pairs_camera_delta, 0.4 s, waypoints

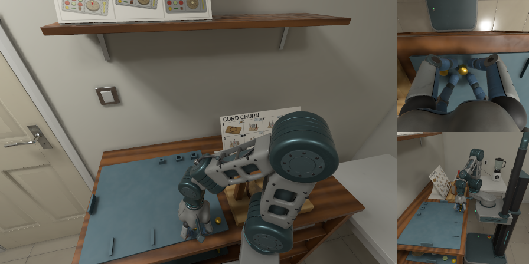R -12 346 653, 0 79 62, -83 -34 43, 35, tips 0 -27 158, 27 0 157, 0 27 157, -28 0 157. Base. Head -13 38. Camera 705, 0 -79 -62

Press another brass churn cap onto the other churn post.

position x=+0 y=+0 z=+0 grip=-11 thumb thumb_x=+0 thumb_y=+7 thumb_z=-1 index index_x=-4 index_y=+0 index_z=+0 middle middle_x=+0 middle_y=-4 middle_z=+0 ring ring_x=+4 ring_y=+0 ring_z=+0 | base forward=+0 left=+0 turn_left=+0.0 | head pan=+0.2 tilt=-0.1
